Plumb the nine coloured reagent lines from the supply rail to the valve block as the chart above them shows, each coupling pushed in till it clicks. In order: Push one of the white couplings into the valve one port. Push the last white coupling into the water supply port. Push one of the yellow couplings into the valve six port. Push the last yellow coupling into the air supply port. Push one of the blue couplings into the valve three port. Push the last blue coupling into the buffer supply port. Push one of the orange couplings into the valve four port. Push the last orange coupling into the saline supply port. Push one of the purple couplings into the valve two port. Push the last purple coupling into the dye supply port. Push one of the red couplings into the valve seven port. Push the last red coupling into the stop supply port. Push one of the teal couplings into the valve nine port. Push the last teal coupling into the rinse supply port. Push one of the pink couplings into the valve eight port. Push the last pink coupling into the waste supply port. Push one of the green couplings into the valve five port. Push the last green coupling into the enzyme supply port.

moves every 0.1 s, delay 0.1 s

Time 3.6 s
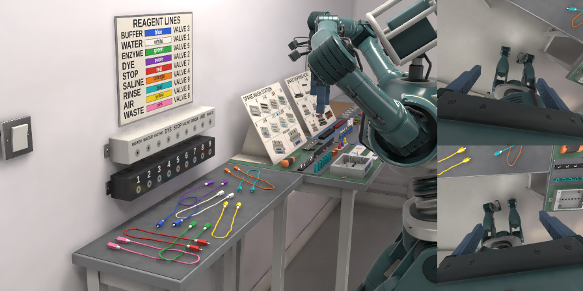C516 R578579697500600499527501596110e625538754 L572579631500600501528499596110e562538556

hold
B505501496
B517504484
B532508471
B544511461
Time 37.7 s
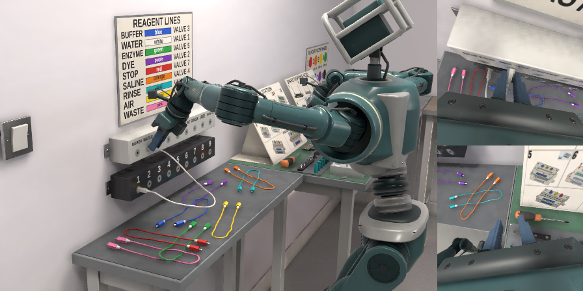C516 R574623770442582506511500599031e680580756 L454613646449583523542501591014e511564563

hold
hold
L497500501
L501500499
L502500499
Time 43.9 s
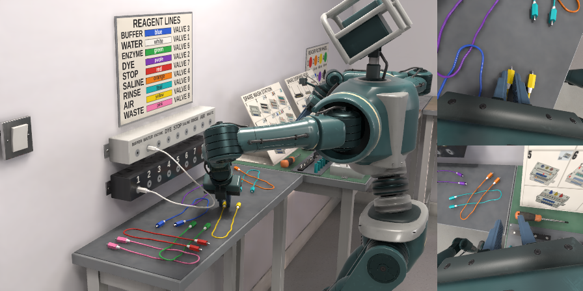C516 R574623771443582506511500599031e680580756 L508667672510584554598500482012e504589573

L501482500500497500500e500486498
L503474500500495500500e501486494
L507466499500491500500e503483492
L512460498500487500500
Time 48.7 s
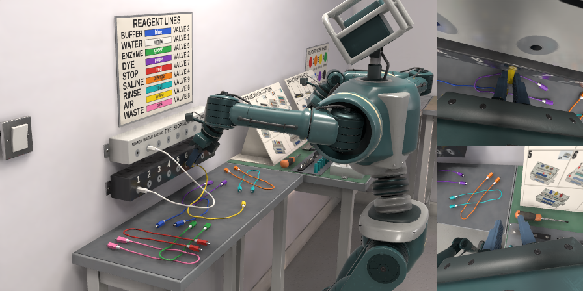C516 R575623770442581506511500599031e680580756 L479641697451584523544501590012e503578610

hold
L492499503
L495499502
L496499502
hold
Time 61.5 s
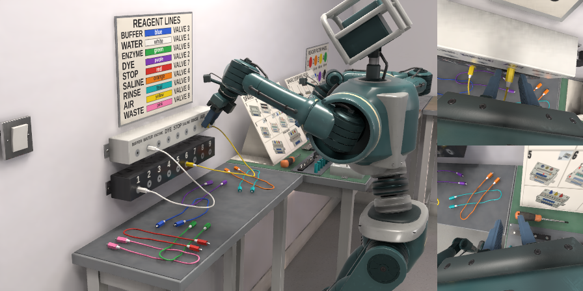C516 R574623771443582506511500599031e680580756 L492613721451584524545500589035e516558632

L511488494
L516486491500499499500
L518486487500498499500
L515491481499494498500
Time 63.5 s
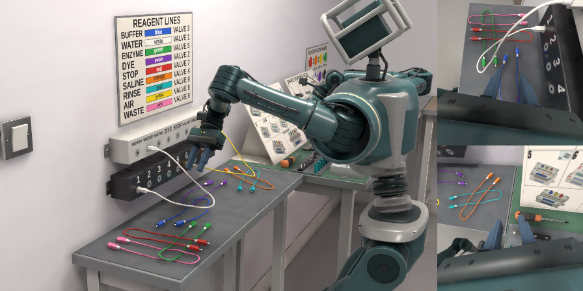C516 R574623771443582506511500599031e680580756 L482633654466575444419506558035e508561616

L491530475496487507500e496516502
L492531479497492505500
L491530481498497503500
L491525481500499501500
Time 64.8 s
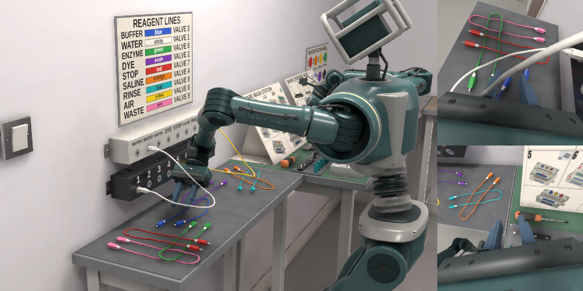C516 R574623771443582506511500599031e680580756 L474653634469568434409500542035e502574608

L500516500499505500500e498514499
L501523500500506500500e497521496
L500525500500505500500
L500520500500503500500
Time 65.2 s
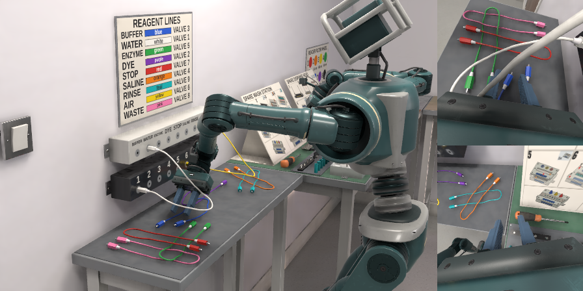C516 R574623771443582506511500599031e680580756 L474660634465568435412500548035e502579607

L500512500e499512500
Re500502500 L500505500
hold
L500500500
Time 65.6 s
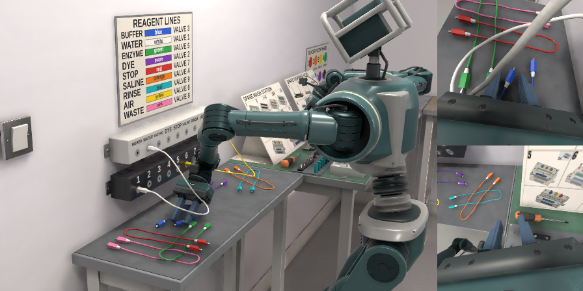C516 R574623771443582506511500599031e680579756 L474666634463568436413500550035e502585607

hold
hold
L500500500500500500465
hold
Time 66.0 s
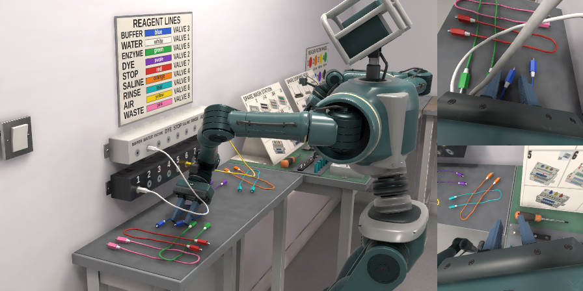C516 R574623771443582506511500599031e680580756 L474666634463568436413500550035e502585607

hold
hold
hold
hold
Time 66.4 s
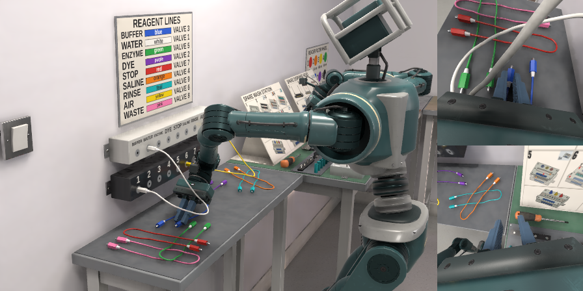C516 R574623771443582506511500599031e680580756 L474666634463568436413500550012e502585607

hold
hold
L500497500
L500492500
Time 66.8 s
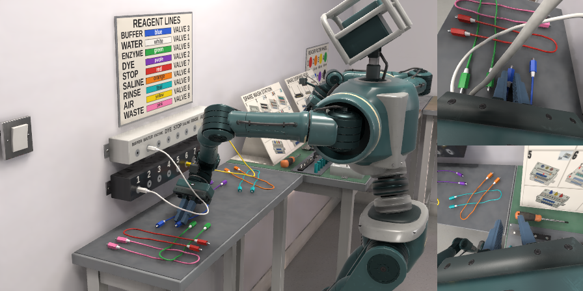C516 R574623771443582506511500599031e680580756 L474665634463568436413500550012e502584607

L500483501
L500474502501501499500
L501465506502504498500e501474491
L503459511504507497500
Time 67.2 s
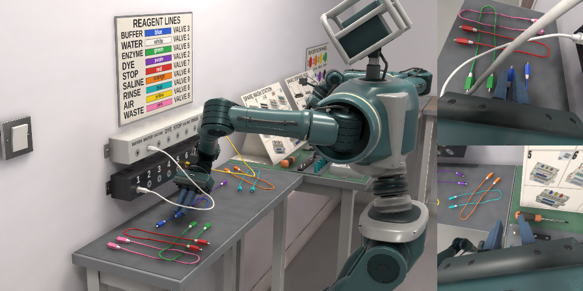C516 R574623771443582506511500599031e680580756 L474656635463569438414500552012e501580605

L504456518506511496500
L505455523508514495500
L505455526509515494500e506473488
L505454528509516494500e507474489
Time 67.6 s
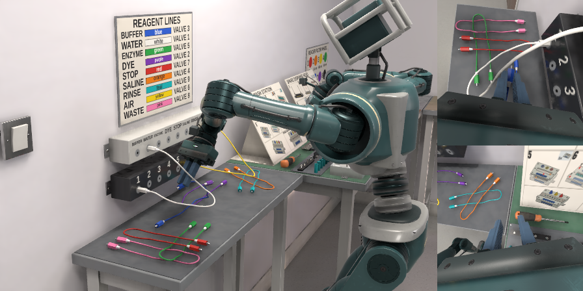C516 R574623771443582506511500599031e680580756 L476637643458577453425499566012e503568599

L506453528508517495500e507477489
L506453526508517495500e507480490
L505453524507517496500e507482491
L504451522505517498500e508481493
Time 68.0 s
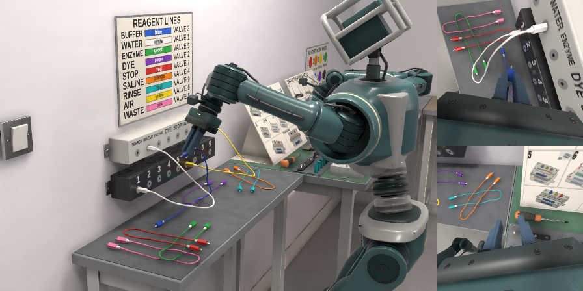C516 R574623771443582506511500599031e680580756 L478616655455586475445495583012e506557595

L503450520505517500500e509481493
L503449518505517501500
L503449514506517503500
L502449510506516505500
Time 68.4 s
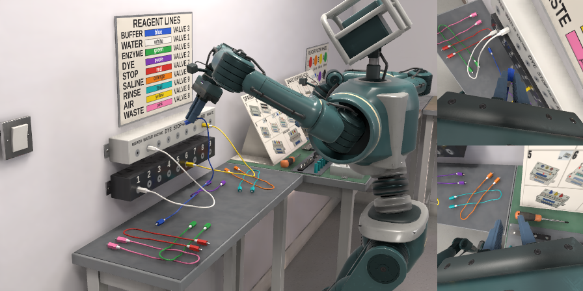C516 R574623771443582506511500599031e680580756 L480593664451587494469489594012e510549591

L501450507505515506500e509486488
L501451506505514506500e510486489
L502456506504513506500
L501461505503513506500
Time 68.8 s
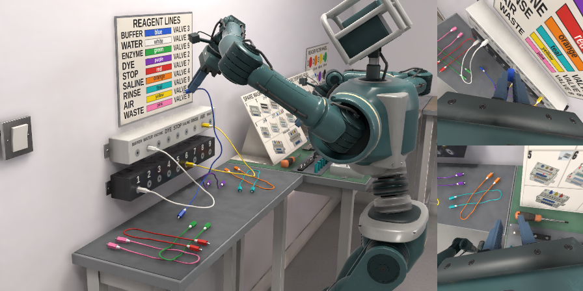C516 R574623771443582506511500599031e680580756 L481571667444582513492479598012e514543586

L500466504503513507500
L500469502502513508500
L501466501501512508500
L501462501501511508500e508491494
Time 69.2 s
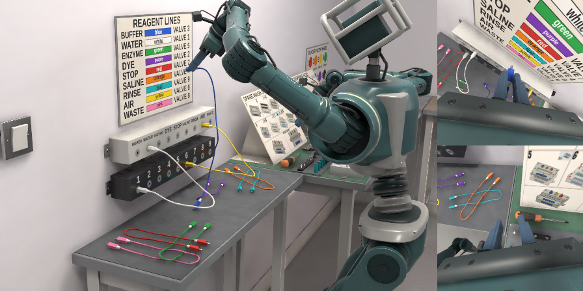C516 R574623771443582506511500599031e680580756 L481556668440575527515477596012e516541582

L500457502500510508500e509488499
L500451502500509507500e510486505
L500448503499508506500e511484512
L500447504498507506500e513482517
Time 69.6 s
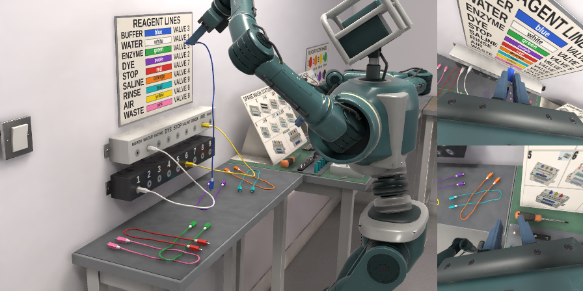C516 R574623771443582506511500599031e680580756 L481536669437569537531479593012e520536582

L500450504498506505500
L500457503497506504500
L500476503497505503500
L500496504497504502500
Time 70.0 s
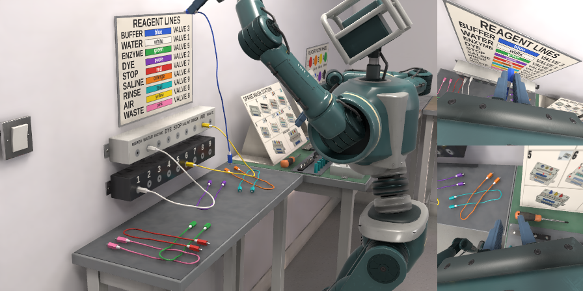C516 R574623771443582506511500599031e680580756 L481516671437567540542485590012e525529591

L499519504497503501500
L499538504497502500500
L499548503497502499500e486516484
L501552502497501497500e488516485
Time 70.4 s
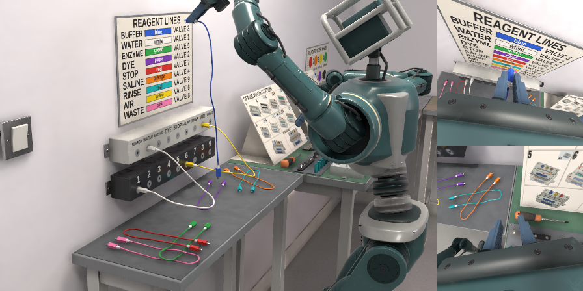C516 R574623771443582506511500599031e680580756 L481526673438567540546490588012e523531590

L503551500497500496500e488516487
L503547498497500497500e490514488
L504541494496500497500
L506536491496499497500
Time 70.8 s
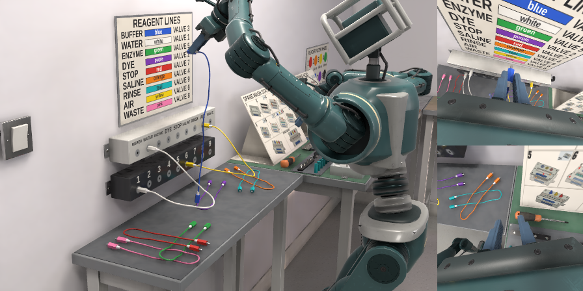C516 R574623771443582506511500599031e680580756 L482550672441572536546493589012e517540582

L506534488497499497500
L506534486497500497500
L507536484497500498500
L508539483497499498500e498513481
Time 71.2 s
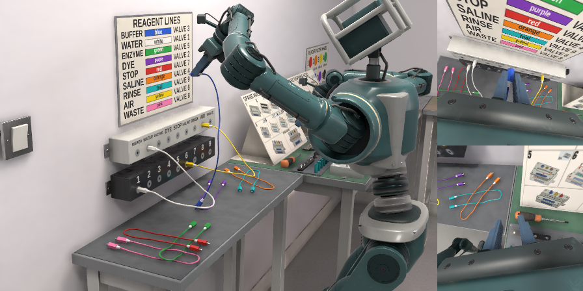C516 R574623771443582506511500599031e680580756 L485563666443575533545495589012e515544577

L509541481497499498500e499513480
L510543479497500498500e499516478
L509545476497499499500
L509546475498499499500
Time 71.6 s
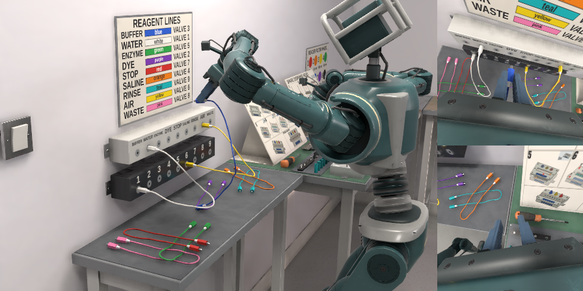C516 R574623771443582506511500599031e680580756 L489582657444578529544498590012e514551568

L507546478498499499500
L503546481
L499546485499499501500e500520486
L494545490e499518491
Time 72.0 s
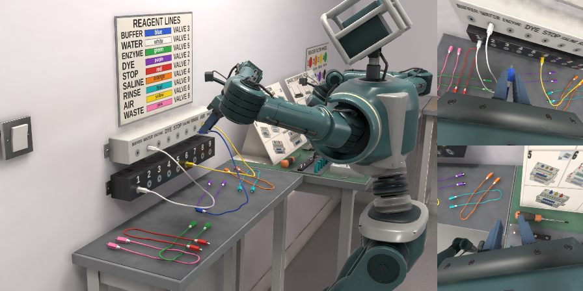C516 R574623771443582506511500599031e680580756 L491603648444578526542500591012e514561559

L487542498500500503500e496516499
L480540505501500505500
L476538510502500505500
L475537512503501505500
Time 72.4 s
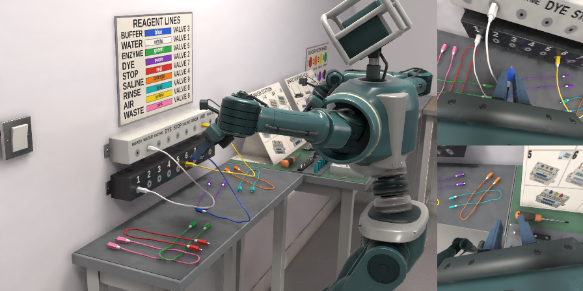C516 R574623771443582506511500599031e680580756 L484621648440575527542501591012e512569558

L474535513504501505500
L474531513503501505500
L477525511
L482519509501500502500e494507513
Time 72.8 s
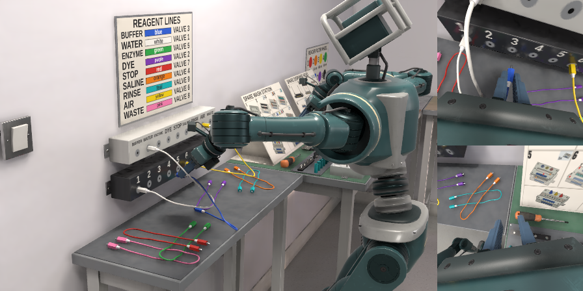C516 R574623771443582506511500599031e680580756 L473636653435570531543500590012e508577563

L487512506
L492507503
L496503501
hold
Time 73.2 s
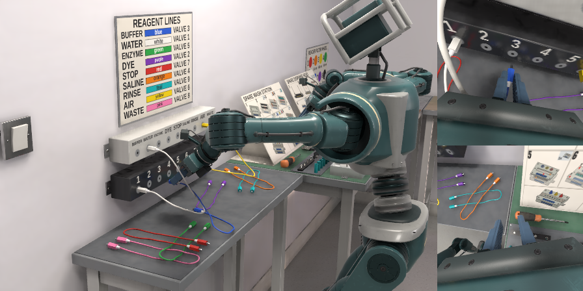C516 R574623771443582506511500599031e680580756 L468641656434569531543500590012e506580566

hold
L497498501
L492496502
L489495503
L489496504
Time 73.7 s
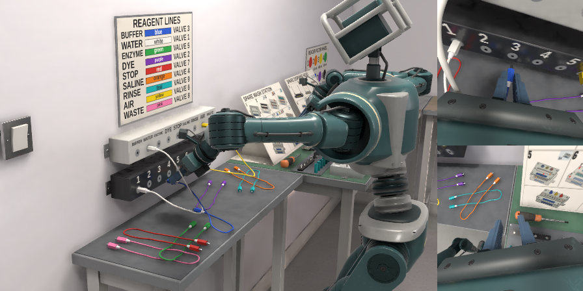C516 R574623771443582506511500599031e680580756 L466641656434569531543500590012e506580567

L490498504
L492499504
L492500504
L491499504
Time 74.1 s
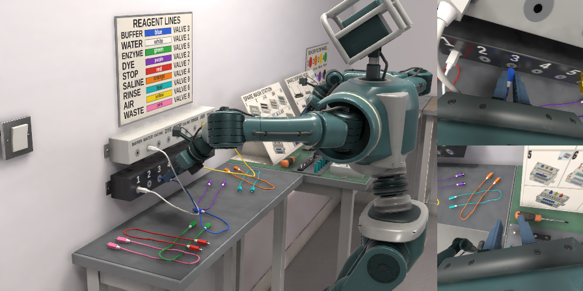C516 R574623771443582506511500599031e680580756 L462640658434569531543500590012e505579569

L491499504
L490500505
hold
hold
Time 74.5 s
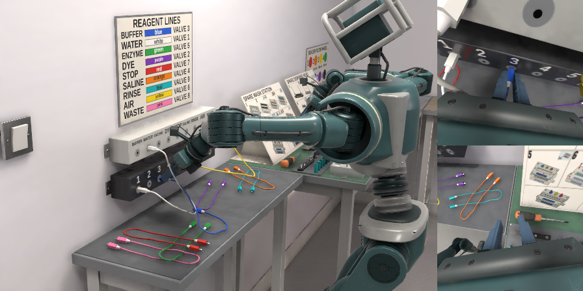C516 R574623770442582506511500599031e680580756 L461640659435570531543500590012e505579570

hold
hold
L494499503
hold
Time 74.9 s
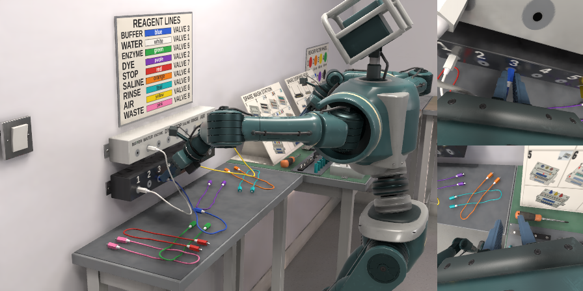C516 R574623770442582506511500599031e680580756 L460640659435570531543500590012e505579570

hold
L498499501
L501499500e501498497
L501499500e501496498
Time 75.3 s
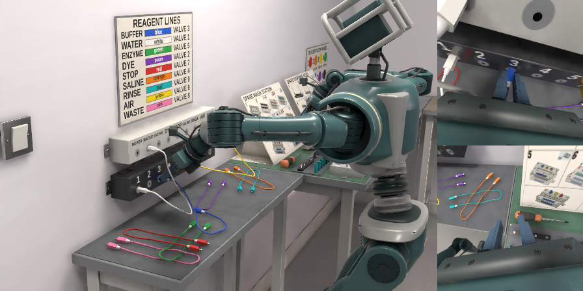C516 R574623771443582506511500599031e680580756 L460640659435569531543500590012e505580570

L501499500
hold
hold
hold
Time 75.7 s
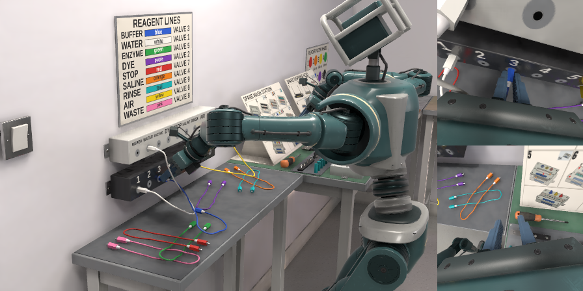C516 R574623771443582506511500599031e680581756 L460640659434569531543500590012e505579570

hold
hold
hold
L501499499500500500518
